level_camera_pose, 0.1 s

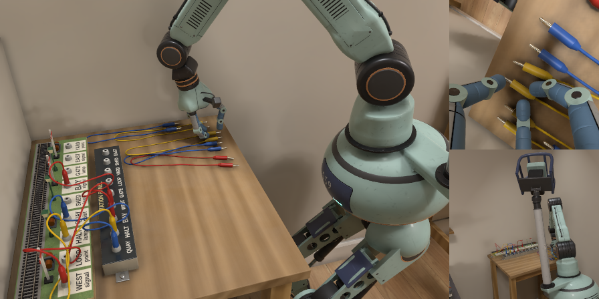R -46 594 994, 29 95 8, -92 30 -25, 28, tips 0 -34 146, 14 8 144, -15 7 144. Base. Camera 612, 0 55 83, 100 0 0
R489649498529595508408530475028t500500500i500500500m500500500 B500500500

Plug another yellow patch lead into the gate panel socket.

R488648499517598504405517475027t500499500i499500500m501500500
